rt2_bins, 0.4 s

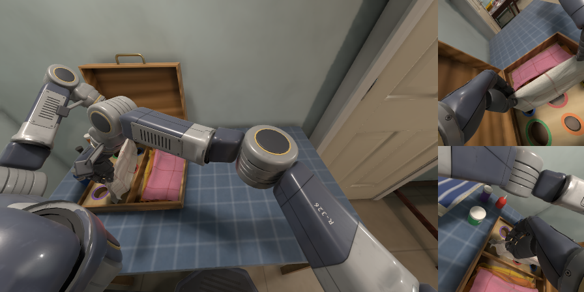R 267 393 145, 0 0 -100, -26 97 0, 0, tips 16 43 123, 22 56 125, 4 55 124, -13 51 122, -28 53 109. L 455 455 136, 0 0 -100, -37 93 0, 0, tips 15 -37 125, 21 -51 126, 4 -49 127, -13 -47 122, -28 -90 109. Base. Head 14 46. Camera 111 23 533, 67 17 -72, 25 -97 0

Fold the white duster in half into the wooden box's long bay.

0 133 115 115 128 128 128 255 128 128 128 128 128 128 128 128 128 128 128 128 128 128 128 132 117 115 128 128 130 255 128 128 128 128 128 128 128 128 128 128 128 128 128 128 128 128 128 128 128 128
